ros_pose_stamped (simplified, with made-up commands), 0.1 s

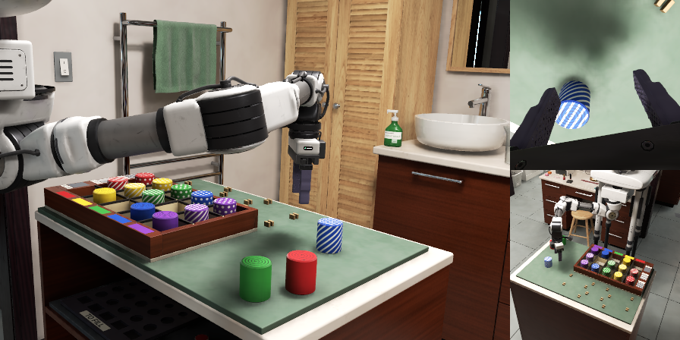R 769 -154 123, 0 1 -100, 65 76 1, 76. Base. Camera -63 -834 405, 70 69 -22, 71 -71 3
pose: {position: {x: 0.7685, y: -0.1536, z: 0.1230}, orientation: {x: -0.344, y: -0.939, z: -0.004, w: 0.001}}
gripper: {position: 0.0759}
base: {forward: 0.0000, left: 0.0000, turn_left: 0.000}

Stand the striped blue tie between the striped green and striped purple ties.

pose: {position: {x: 0.7767, y: -0.2063, z: 0.1180}, orientation: {x: -0.344, y: -0.939, z: -0.002, w: -0.001}}
base: {forward: -0.0001, left: -0.0002, turn_left: 0.000}
